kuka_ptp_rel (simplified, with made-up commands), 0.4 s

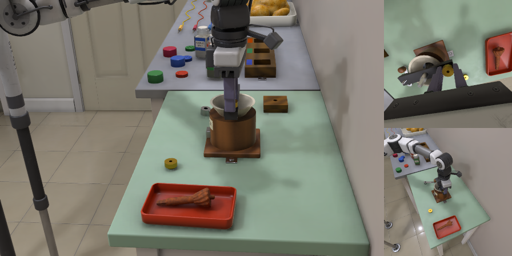R joints -6 98 86 80 83 95 119, 728 -336 129, 0 0 -100, -24 -97 0, 25. Torso joints 603. Camera 637 -1213 512, 1 90 -44, 100 -4 -5

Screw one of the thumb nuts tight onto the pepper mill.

PTP_REL {A1 -0.03, A2 -0.71, A3 -0.81, A4 -0.06, A5 0.82, A6 0.60, A7 30.53}
GRIP(40.1)
